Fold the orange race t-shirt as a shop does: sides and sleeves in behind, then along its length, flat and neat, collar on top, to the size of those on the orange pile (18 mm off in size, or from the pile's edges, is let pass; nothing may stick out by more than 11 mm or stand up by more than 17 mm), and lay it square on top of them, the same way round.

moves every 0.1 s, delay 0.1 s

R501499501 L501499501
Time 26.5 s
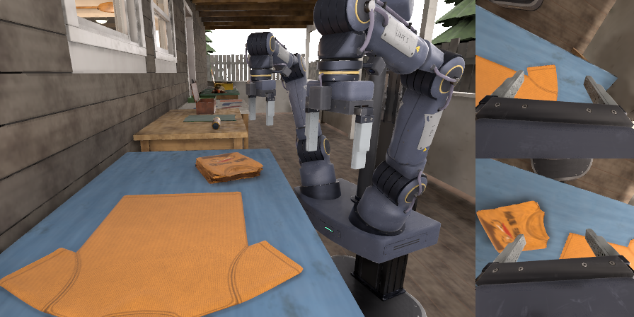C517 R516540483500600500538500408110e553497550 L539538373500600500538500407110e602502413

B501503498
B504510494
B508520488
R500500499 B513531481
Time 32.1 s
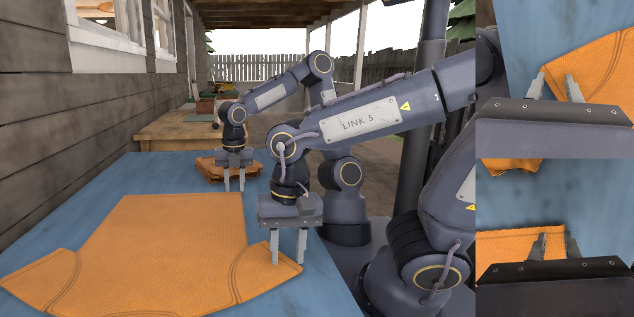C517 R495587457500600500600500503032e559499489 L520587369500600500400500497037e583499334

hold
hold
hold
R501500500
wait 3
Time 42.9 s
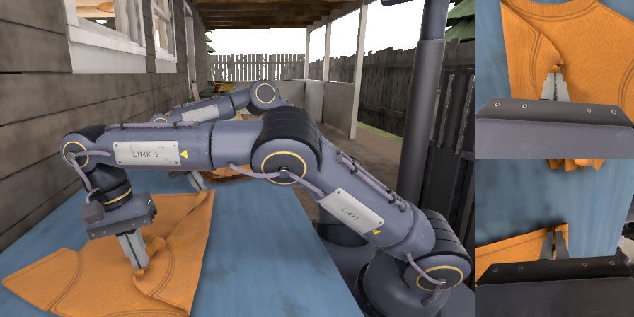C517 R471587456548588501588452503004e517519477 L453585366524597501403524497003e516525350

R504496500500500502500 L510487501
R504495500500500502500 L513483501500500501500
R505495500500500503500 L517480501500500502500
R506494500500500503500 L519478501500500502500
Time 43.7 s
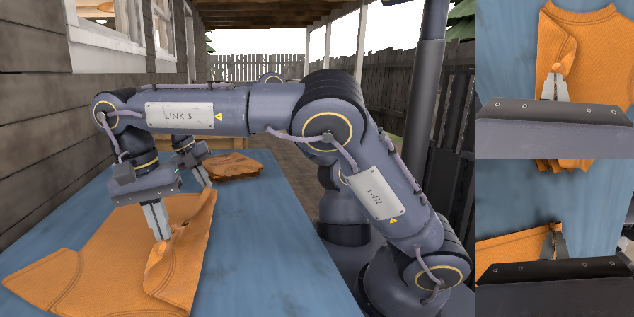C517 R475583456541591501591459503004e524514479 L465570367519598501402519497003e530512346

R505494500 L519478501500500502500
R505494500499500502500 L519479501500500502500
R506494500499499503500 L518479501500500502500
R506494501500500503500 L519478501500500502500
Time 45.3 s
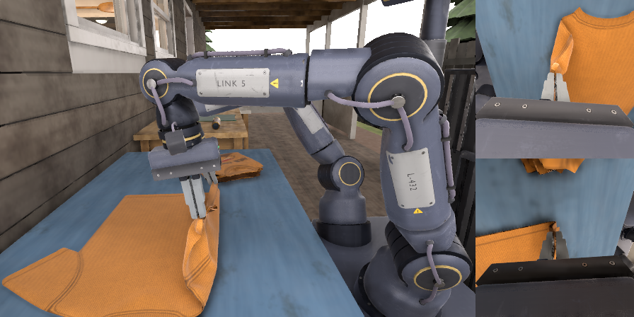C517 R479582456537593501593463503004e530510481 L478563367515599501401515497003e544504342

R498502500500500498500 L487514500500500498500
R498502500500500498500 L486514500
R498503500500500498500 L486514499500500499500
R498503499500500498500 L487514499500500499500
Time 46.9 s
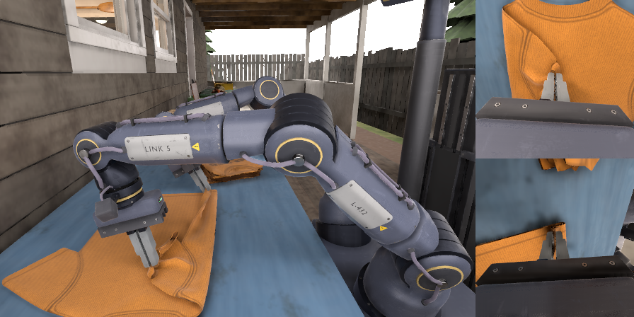C517 R473587456547588501588453503004e519518478 L456586366524597501403524497003e518523349

R499500500500500499500 L494504500500500499500
hold
hold
hold
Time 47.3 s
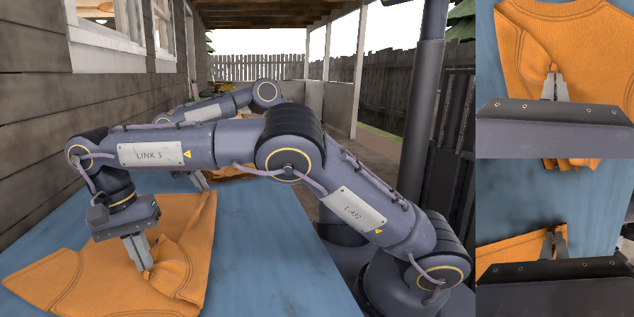C517 R473587456548588501588452503004e519519477 L454587366525597501403525497003e516525350

hold
hold
R498500499 L499500500
R496500499 L497500500
R495500500 L497500500
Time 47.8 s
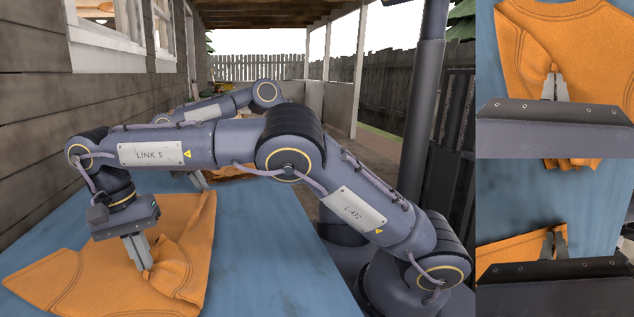C517 R472587456548588501588452503004e518519477 L453587366525597501403525497003e515525350

R495500500 L497500500
hold
hold
hold
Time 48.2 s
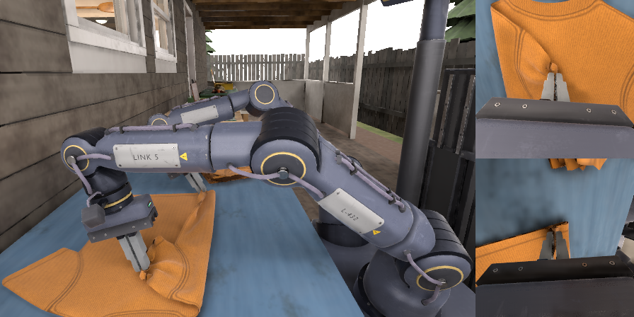C517 R470588456548588501588452503004e517520476 L452587366525597501403525497003e515526351

hold
R501499500500500500507 L501499500500500500515
L501499500500500500509
hold
hold
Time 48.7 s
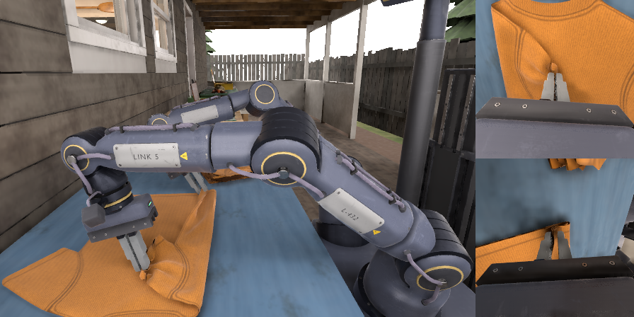C517 R470588456548588501588452503011e517520476 L452587366525597501403525497003e515526351

hold
hold
hold
hold
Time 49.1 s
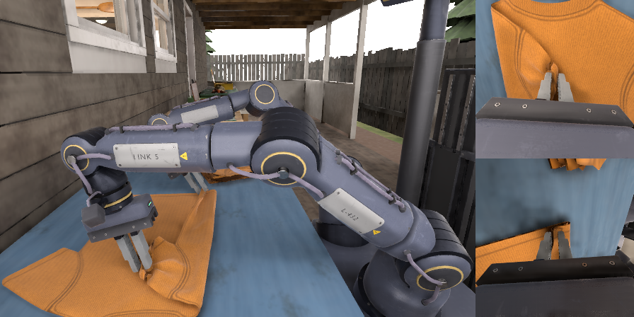C517 R470587456548588501588452503011e517520476 L452587366525597501403525497012e515526351

hold
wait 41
R500500500500500500507 L500499500500500500507
R499499500 L499499500
R498498500500500500514 L497499500500500501515
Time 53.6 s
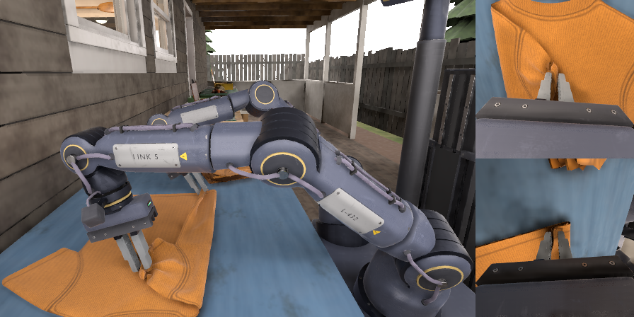C517 R470587456548588501588452503011e516521476 L452587366525597501403525497012e514527351

R497497500 L497498500
R497497500500500500521 L497498500500500500522
R497497500 L496498500
R497497500 L496499500
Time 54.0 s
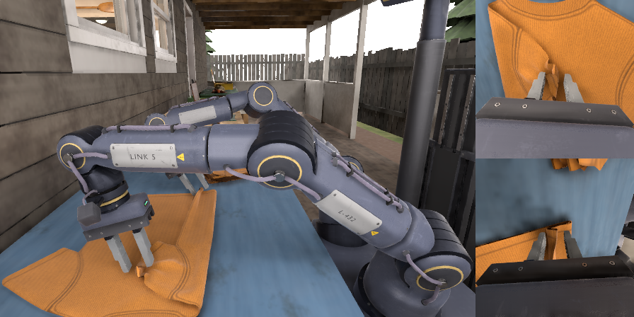C517 R468586456548588501588452503032e515522476 L450587366525597501403525497034e513529352

R497497500 L497498500
R497497499500500501500 L497498499
R495497499500500503500 L495497499500500502500
R493496499500500506500 L493496499500500504500
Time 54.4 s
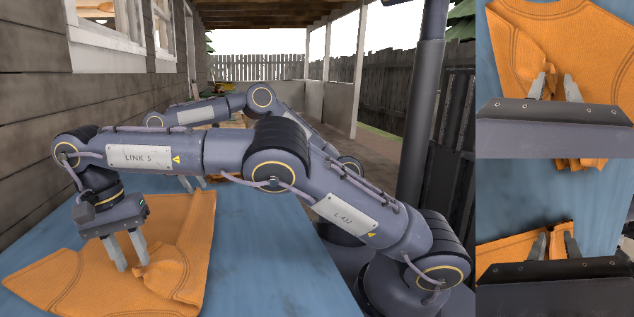C517 R466586456546589501589454503032e515522475 L447586366523597501403523497034e511530353

R491495500500500508500 L491494500500500505500
R490492500499500510500 L490491500500500506500
R488490500499500511500 L489489499499500507500
R489487499499500512500 L490486499499500508500
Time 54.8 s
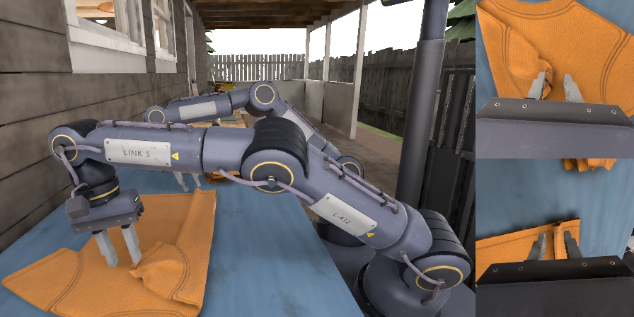C517 R462582456533594501594467503032e517519476 L443582366515599500401515497034e512530354

R489485499500500512500 L491483500500500508500
R490482499500500512500 L492480500500500508500
R491481499500500511500 L493480500500500507500
R493482500499500510500 L495480499499500506500
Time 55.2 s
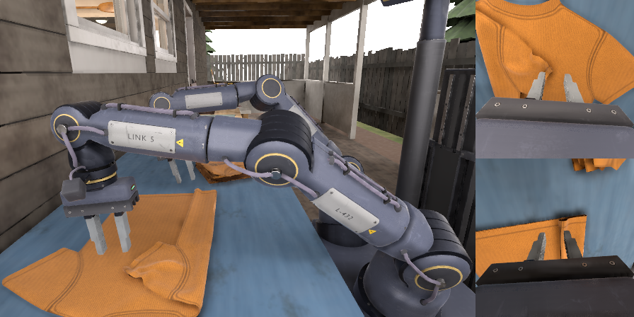C517 R458576456519598501598481503032e522515476 L440576366506600500400506497034e513527354

R495483500499500508500 L496482499500500505500
R497487500499500506500 L498486500500500504500
R498493499500500504500 L500493500
hold
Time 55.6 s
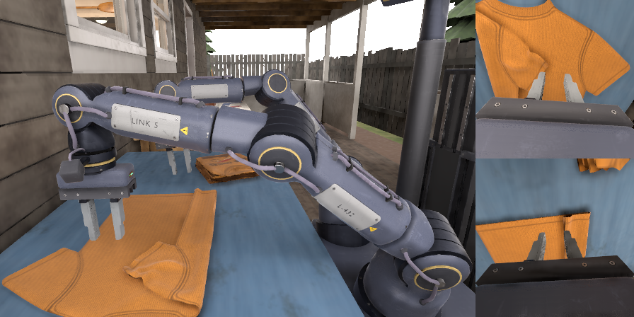C517 R456571456510599500599490503032e525512477 L438570366500600500400500497034e515526354

R501499500
hold
R500499501 L499500500500499501500
R495500500499501500500 L494500500501495502500
R490501500498503501500 L490501500502491503500
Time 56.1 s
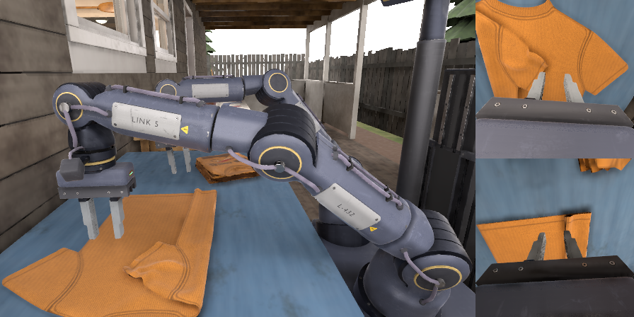C517 R455571456510600500599490503032e525513477 L437570366499600501400499494034e514526355

R487502499497503501500 L487502499503489503500
R487501499497504501500 L485502499504488504500
R486501499497504502500 L484502499504486504500
R485502499497504502500 L483502499504485505500
